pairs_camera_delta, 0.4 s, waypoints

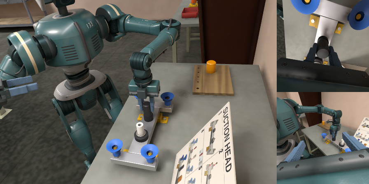R -341 -29 671, 83 -26 49, 55 23 -80, 110. L 35 63 852, 13 81 57, 96 5 -29, 33. Base. Camera 1500, -13 -81 -57

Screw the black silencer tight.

R: position x=+0 y=+0 z=+0 | L: position x=+0 y=-1 z=+0 rotation rx=-4.2 ry=-27.5 rz=-19.8 grip=+11 | base forward=+0 left=+0 turn_left=+0.0
